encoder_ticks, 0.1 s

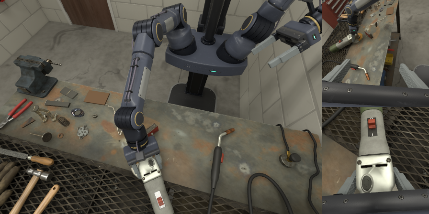R joints -2 70 -3 35 6 49 136, 781 -128 940, 44 35 -83, 61 -79 -1, 71. L joints 1 -12 -3 114 31 57 71, 390 162 1188, 41 -66 -63, -90 -20 -38, 110. Torso joints 538. Camera 866 -49 1549, -49 -15 -86, -26 97 -2
2028,2842,2014,2446,2118,2604,3596,71,2064,1913,2016,3349,2400,2693,2852,110,538

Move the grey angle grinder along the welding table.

1981,2799,1978,2523,2112,2544,3685,61,2064,1912,2016,3351,2401,2692,2850,110,538
